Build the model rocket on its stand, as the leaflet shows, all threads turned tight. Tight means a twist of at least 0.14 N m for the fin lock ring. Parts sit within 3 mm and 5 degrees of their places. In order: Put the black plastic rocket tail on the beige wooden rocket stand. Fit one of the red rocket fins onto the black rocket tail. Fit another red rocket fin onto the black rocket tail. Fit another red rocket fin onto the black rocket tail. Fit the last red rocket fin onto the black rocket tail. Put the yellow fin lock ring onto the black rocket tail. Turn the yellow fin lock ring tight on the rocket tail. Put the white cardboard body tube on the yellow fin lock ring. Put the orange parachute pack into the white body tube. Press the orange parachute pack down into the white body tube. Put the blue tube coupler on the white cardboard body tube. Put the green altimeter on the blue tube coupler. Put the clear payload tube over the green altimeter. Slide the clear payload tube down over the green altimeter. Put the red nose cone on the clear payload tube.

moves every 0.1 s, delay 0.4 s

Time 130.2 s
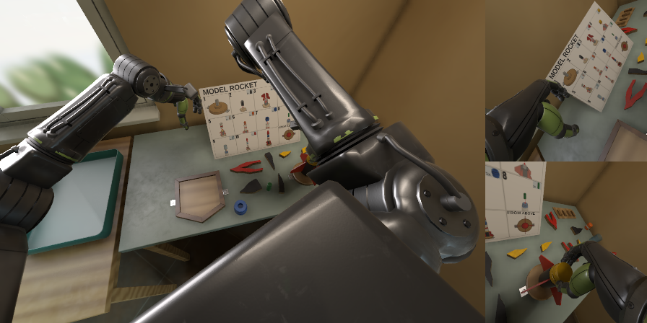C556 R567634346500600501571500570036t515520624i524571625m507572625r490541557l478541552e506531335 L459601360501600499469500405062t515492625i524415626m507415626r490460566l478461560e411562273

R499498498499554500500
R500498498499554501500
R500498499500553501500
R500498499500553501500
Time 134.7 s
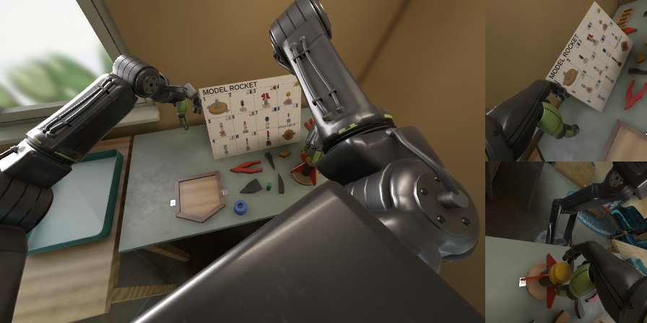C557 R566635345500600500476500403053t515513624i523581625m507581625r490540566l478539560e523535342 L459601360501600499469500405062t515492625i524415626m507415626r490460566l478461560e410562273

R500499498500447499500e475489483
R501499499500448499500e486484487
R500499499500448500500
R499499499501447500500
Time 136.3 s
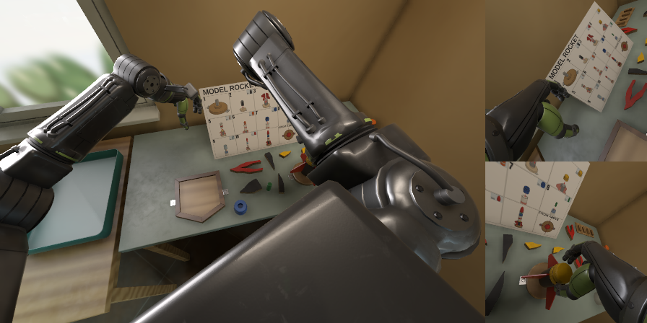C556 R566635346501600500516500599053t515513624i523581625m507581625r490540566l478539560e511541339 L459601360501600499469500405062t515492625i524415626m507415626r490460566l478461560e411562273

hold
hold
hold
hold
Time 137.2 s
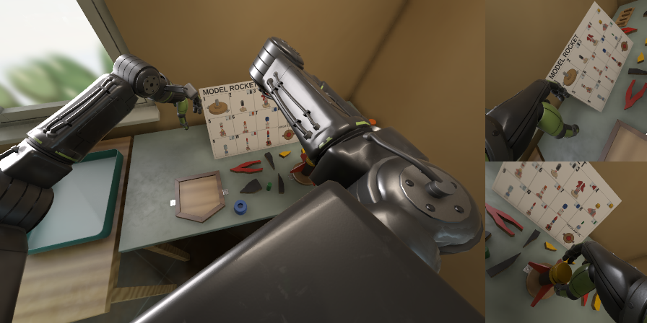C556 R566635346500600500470500595053t515513624i523581625m507581625r490540566l478539560e517550342 L459601360501600499469500405062t515492625i524415626m507415626r490460566l478461560e410562273

Rt500505500i500495500m500495500
R500500498501500500500
Rt500505500i500495500m500495500
R500500498t500504500i500495500m500495500
R500499498t500504500i500495500m500495500
Rt500499500i500495500m500495500
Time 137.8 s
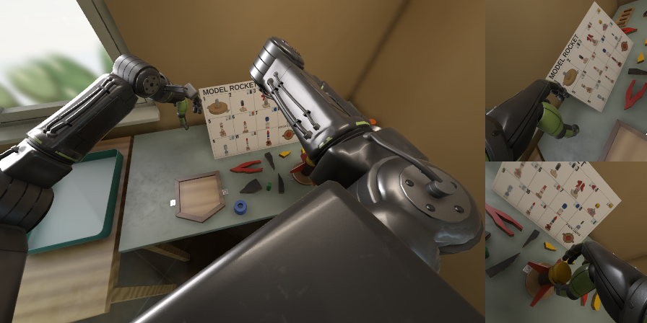C556 R567634346500600500470500595050t515514624i523579625m507580625r490540566l478539560e517550342 L459601360501600499469500405062t515492625i524415626m507415626r490460566l478461560e411562273

Rt500503499i500498499m500498499
Rt500513498i500495499m499495498r500500498l501500498
Rt501522495i499492498m499492497r500500497
Rt502522495i499490498m500491497r500500497l501500497
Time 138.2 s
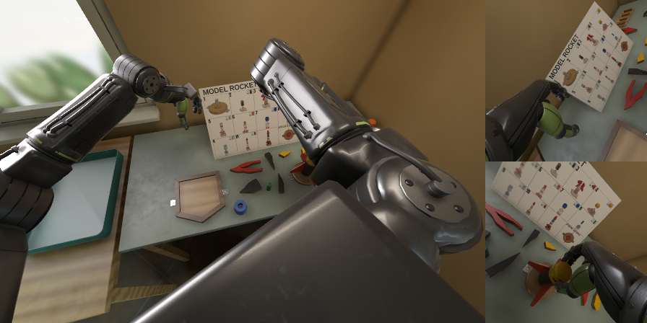C556 R567635346500600500470500595040t515518625i523573626m507573626r490540566l478539560e517551342 L459601360501600499469500405062t515492625i524415626m507415626r490460566l478461560e410562273

Rt502521495i499488498m500489497r500500497
Rr500500497l501500498
R500498499500503500500r500500497l500500498
R500498499500515500500r500500497l500500498
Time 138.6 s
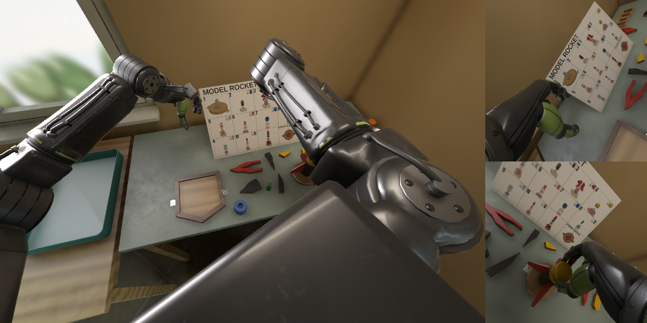C556 R567635346500600500470500595036t515520624i524572625m506572625r490540564l479539558e517551342 L459601360501600499469500405062t515492625i524415626m507415626r490460566l478461560e410562273

R500498499500529500500e488480495
R500498498500541500500i498489497r500501497l500501498e482470492
R500498499500548500500
R500498499499550500500e475466484
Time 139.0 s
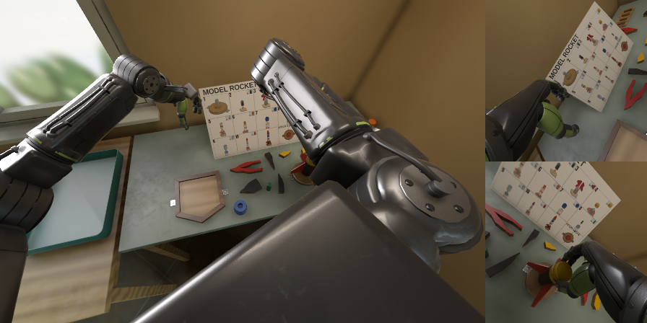C556 R567635346500600501472499596035t515521624i524571626m506572625r490540561l479540555e517550342 L459601360501600499469500405062t515492625i524415626m507415626r490460566l478461560e410562273

R500499499499550500500t503521495r500501499l500501498e478467483
R500498499500544499500
R500498499500536499500
R500498499500521500500r499501499
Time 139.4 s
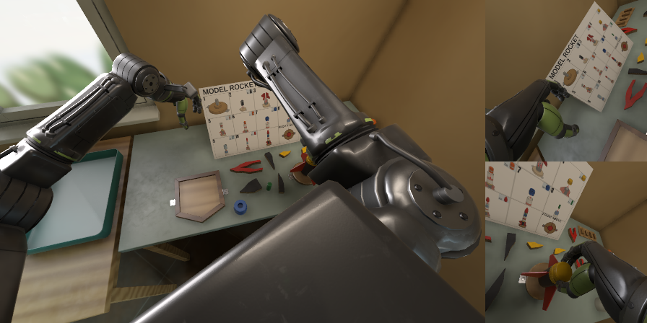C556 R567635346500600501528499596035t515521624i524571625m506571625r490541558l479540553e510540339 L459600360501600499469500405062t515492625i524415626m507415626r490460566l478461560e410562273

R500498499500508500500
Rt506522495r499501499
hold
R501498499500502500500
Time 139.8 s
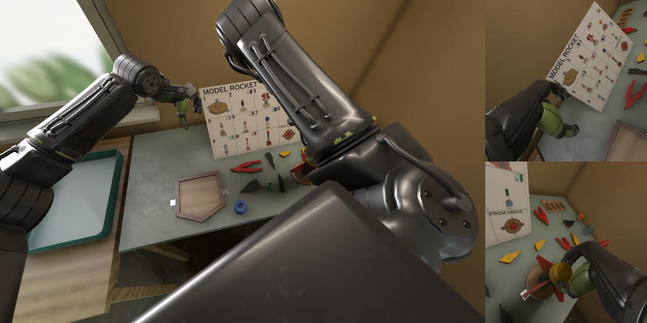C556 R567635346500600501581499559035t513520624i524571625m506571625r490542557l478541551e502529333 L459601360501600499469500405062t515492625i524415626m507415626r490460566l478461560e411562273

R501498499500512500500t508522495r500501500
R501498499500522500500
R500498499500517500500
R500498499500507500500
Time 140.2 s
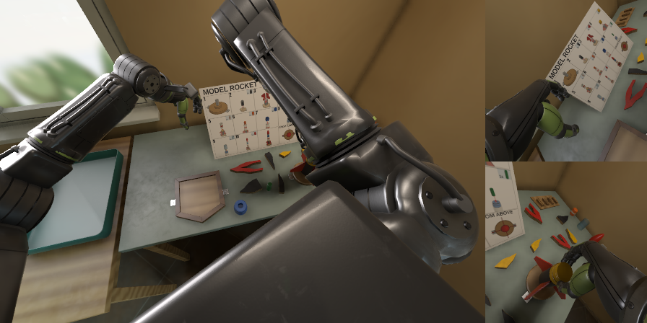C556 R567635346500600501585500553035t513520624i524570625m506571625r490542556l478541551e501529332 L460601360501600499469500405062t515492625i524415626m507415626r490460566l478461560e411562273

hold
hold
R501498499500513500500t509522495
R501498499500524500500
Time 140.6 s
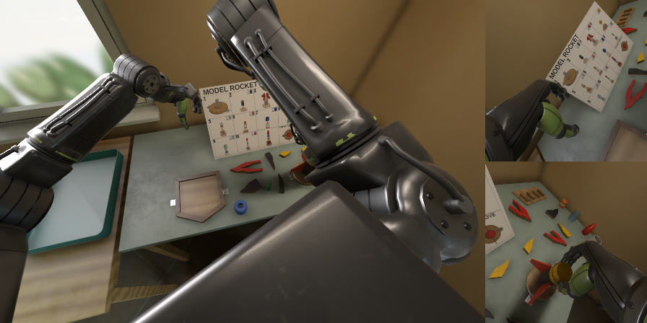C556 R567635346500600500594500535035t513520624i524570625m506571625r490543556l478541551e500527331 L460601360501600499469500405062t515492625i524415626m507415626r490460566l478461560e411562273

R500498500500518500500
R500498500t512523495
hold
Rt515523495i497490498
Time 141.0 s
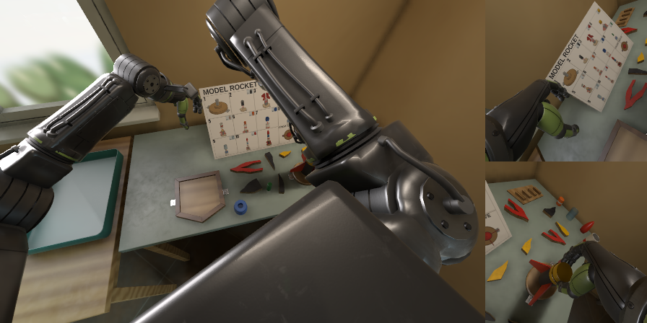C556 R567635346500600500596500527035t513520624i524570625m506571625r490543556l478541551e500527330 L460601360501600499469500405062t515492625i524415626m507415626r490460566l478461560e411562273

R500498499501499500500 L500497498
R501498500501485500500t516523495
R501498500500472500500e508500505
R500498500500478500500
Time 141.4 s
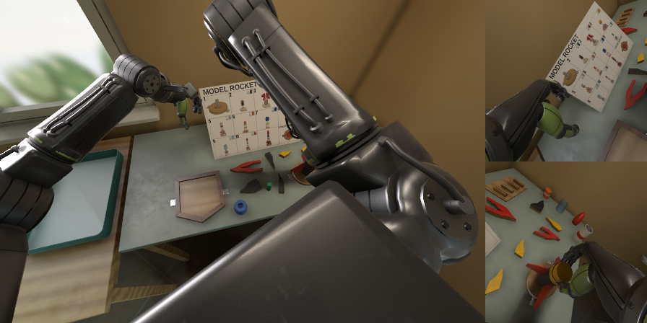C556 R567635346500600500599500513035t510520624i524570625m507571625r490543556l478541551e499527330 L460601360501600499469500405062t515492625i524415626m507415626r490460566l478461560e411562273

hold
Rt505522494i498488497m500494498
hold
Rt503522494
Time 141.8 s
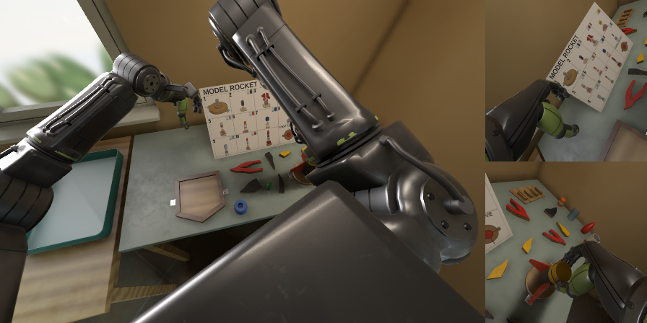C556 R567635345500600500593500538035t518520625i523571626m506569625r490543556l478541551e501527331 L460600360501600499469500405062t515492625i524415626m507415626r490460566l478461560e411562274

hold
R500498501501499500500
R500498501501496500500
R500498501501493500500
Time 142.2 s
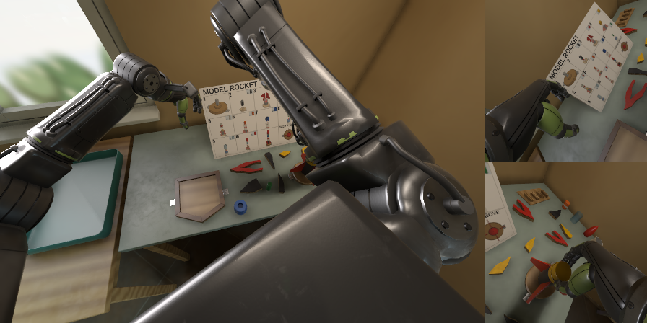C556 R567635345500600500591500541035t519520624i523571625m506569625r490543556l478541551e501527332 L459600360501600499469500405062t515492625i524415626m507415626r490460566l478461560e411562273

Rt503522495i499488497
R499498500500498500500
R499498500t501522495
hold
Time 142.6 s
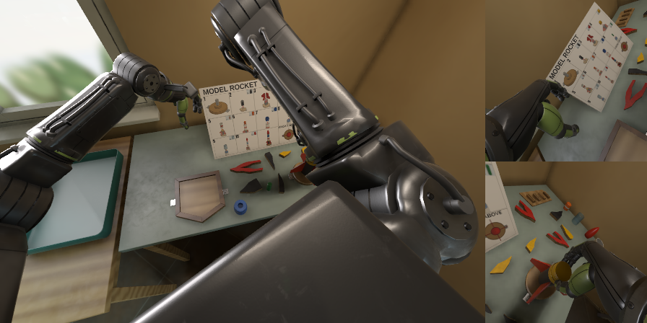C556 R567635346500600500590500544035t518520624i522571625m506569625r490543556l478541551e502527332 L460600360501600499469500405062t515492625i524415626m507415626r490460566l478461560e411562273

hold
Rt501511498i499494499m500497499
Rt501500500i500499500m500499500
Rt500498500i500502500m500502500
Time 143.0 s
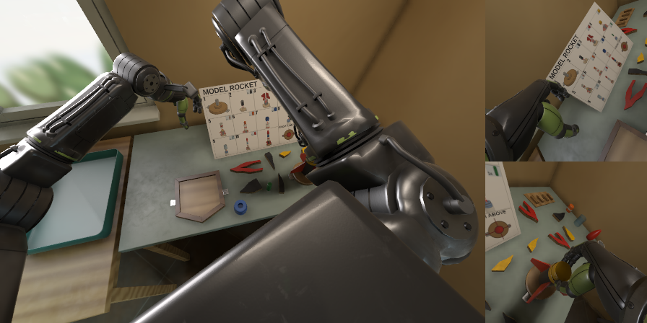C556 R567635346500600500588500547035t518520624i523572625m506569625r490543556l478541551e502527332 L459600360501600499469500405062t515492625i524415626m507415626r490460566l478461560e411562273

Rt501496500i500504500m500504500
Rt500491500i500510500m500513500r500499502l500499501
Rt499482499i500517499m501522499r500500504l501498505
Rt498488500i501513500m501516500r500499504l501498505
Rt498494500m501507500r501497504l501498504
Rt498500500r500497504l500500504
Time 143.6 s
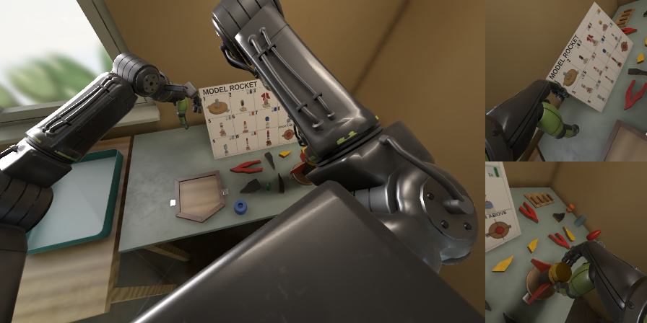C556 R567635346500600500588500547043t518516625i523575626m505573625r490543556l478541551e502527332 L459600360501600499469500405062t515492625i524415626m507415626r490460566l478461560e411562273

Rr500499505
R500493499l500501503
R500482499
R506476498
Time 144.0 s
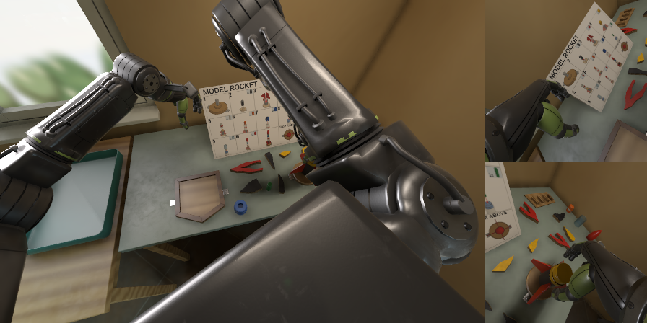C556 R567635346500600500588500547073t516502625i524590626m506591625r490540562l479538556e502527332 L460600360501600499469500405062t515492625i524415626m507415626r490460566l478461560e411562273

R516477496500499500500e519477501
R528482495e532481509
R540487494500499500500e542487514
R547491494500498500500e548493515
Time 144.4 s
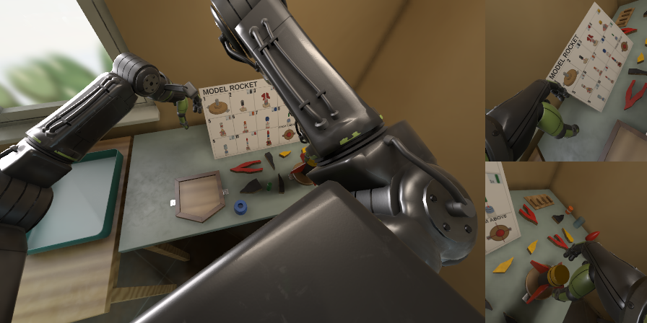C556 R567630346500600500588500547072t515503624i524590626m506591625r490540566l478539560e502524330 L460600360501600499469500405062t515492625i524415626m507415626r490460566l478461560e411562273

R549494494501498500500e549497514 L500499499
R548496494501498499500e550499510
R547498493500498499500e550501507
R548500493
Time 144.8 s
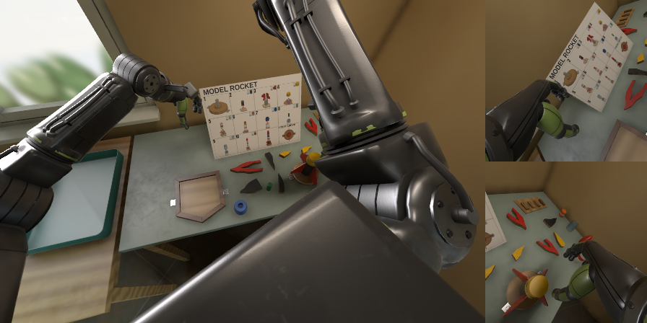C556 R581624344500600500587500549072t515503624i524590626m506591625r490540566l478539560e515515334 L460600360501600499469500405062t515492625i524415626m507415626r490460566l478461560e411562273

R548501494501499500500
R548504494501498500500
R547506494
R546510494500498499500e544514495
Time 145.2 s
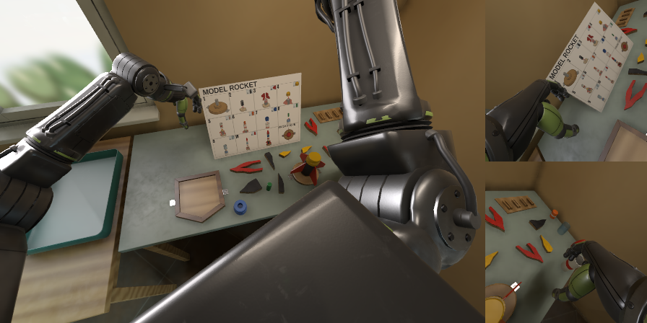C556 R602623342500600500586500552072t515503624i524590626m506591625r490540566l478539560e538514338 L459600360501600499469500405062t515492625i524415626m507415626r490460566l478461560e410562273

R542515494
R531518495
R515519497500499499500
R504514499
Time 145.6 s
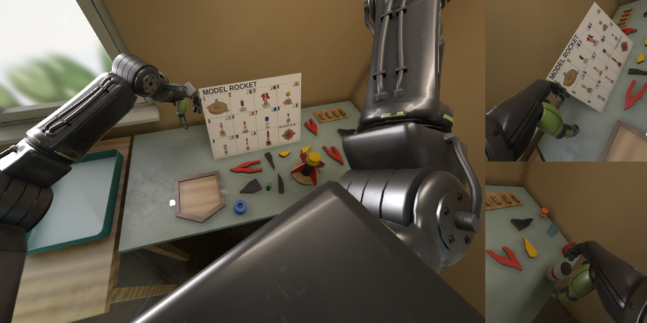C556 R623626340499600500584501554072t515503624i524590626m506591625r490540566l478539560e559517337 L459600360501600499469500405062t515492625i524415626m507415626r490460566l478461560e410562273

R500505499
hold
R499499498
hold
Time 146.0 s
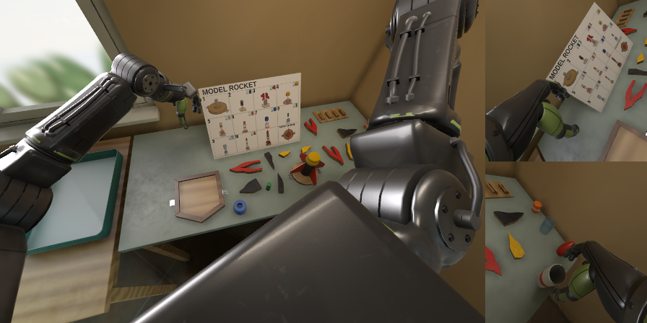C556 R634634339500600500583500555072t515503624i524590626m506590625r490540566l478539560e572525336 L459600360501600499469500405062t515492625i524415626m507415626r490460566l478461560e410562273

hold
hold
hold
hold
hold
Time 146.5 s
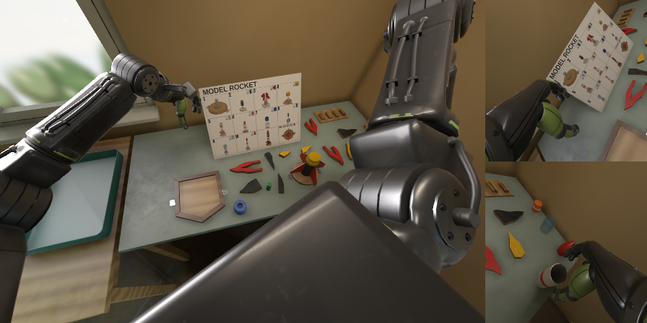C556 R634635339500600500583500555072t515503624i524590626m506591625r490540566l478539560e573527336 L459600360501600499469500405062t515492625i524415626m507415626r490460566l478461560e410562273

hold
R499498498
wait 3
Re498503502
Re489512508
Re481520513
Re479525513
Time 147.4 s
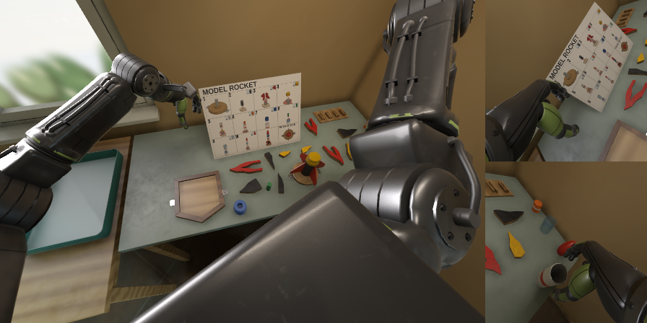C556 R634635339500600500583500555072t515503624i524590626m506591625r490540566l478539560e573527336 L459600360501600499469500405062t515492625i524415626m507415626r490460566l478461560e410562273

R499499499e478528512
Re478530511
Re478532509
Re479534507
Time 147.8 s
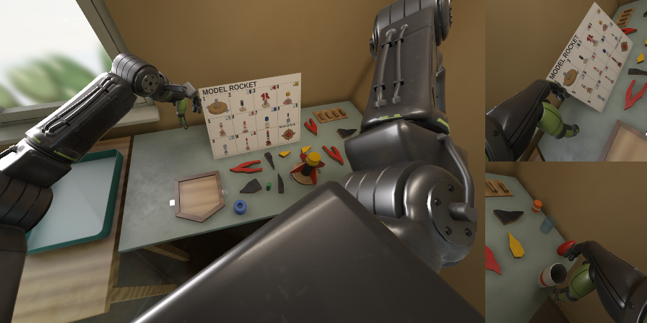C556 R634635339500600500583500555072t515503624i524590626m506591625r490540566l478539560e568532340 L459600360501600499469500405062t515492625i524415626m507415626r490460566l478461560e410562273

Re478537504
Re480539501
Re482540498
Re484541495
